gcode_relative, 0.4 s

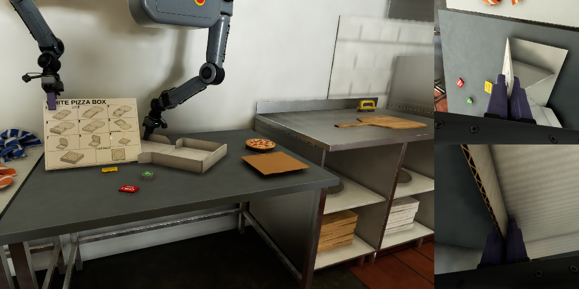R 381 -6 21, 32 25 -91, -49 87 6, 8. L 318 425 238, -48 12 -87, 83 -26 -50, 8. Base. Camera -1005 526 461, 76 -57 -31, -59 -81 2

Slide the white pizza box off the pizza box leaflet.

T1 G91 G1 X-2.2 Y-1.7 Z-0.5 A0.0 B0.0 C0.0 S0.0
T2 G91 G1 X0.0 Y-0.1 Z1.1 A0.0 B0.0 C0.0 S0.0
